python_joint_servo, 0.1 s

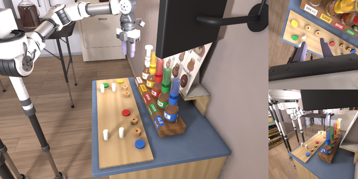R joints -80 105 78 101 73 98 105, 673 221 239, 1 0 -100, 77 -64 1, 39. Torso joints 616. Base. Camera 674 -652 606, 3 83 -56, 100 -3 1
arm.servo_j([-1.397, 1.832, 1.355, 1.765, 1.274, 1.718, 1.841])
arm.gripper.move(0.039)
torso.move(0.616)
base.move(0.000, 0.000, 0.000)

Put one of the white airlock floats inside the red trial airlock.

arm.servo_j([-1.511, 1.779, 1.374, 1.917, 1.305, 1.678, 1.820])
